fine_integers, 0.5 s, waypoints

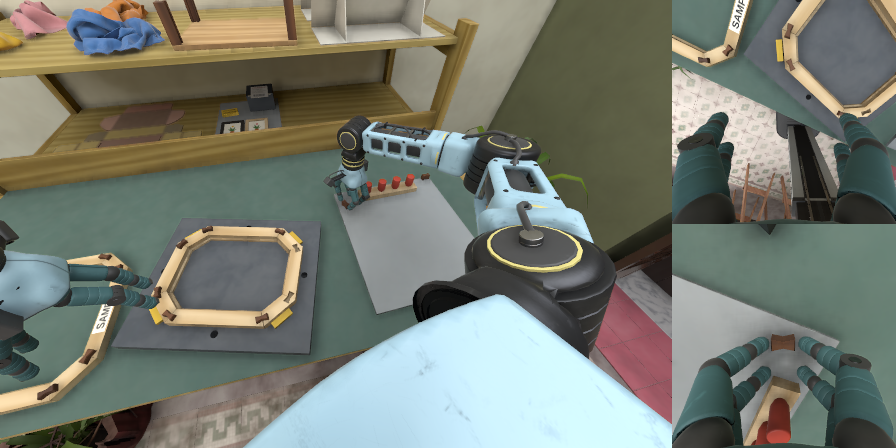R 490 -406 892, 0 0 -100, 100 -3 0, 30, tips 19 -23 131, 19 23 131, -19 23 132, -19 -23 131. L 384 146 1104, 0 0 -100, 0 -100 0, 112, tips 19 66 131, 19 -66 131, -19 -66 131, -19 66 131. Base. Head -39 52. Camera 113 -48 1427, 48 -39 -79, -62 -78 0
49043,-40639,89231,-22514,-21901,-89,2974,1864,-2297,13147,1857,2297,13142,-1857,2261,13151,-1857,-2277,13117,38412,14568,110401,-31408,-3,19,11170,1857,6611,13104,1857,-6605,13106,-1857,-6606,13105,-1857,6615,13101,0,0,0,-6733,9020

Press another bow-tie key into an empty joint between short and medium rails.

49049,-40643,89237,-22515,-21899,-94,699,1865,-1587,13072,1857,1574,13022,-1857,1314,13052,-1857,-1406,13017,38424,14550,110398,-31425,-3,31,11170,1857,6611,13104,1857,-6605,13106,-1857,-6606,13105,-1857,6615,13101,2,12,-2,-6730,9020
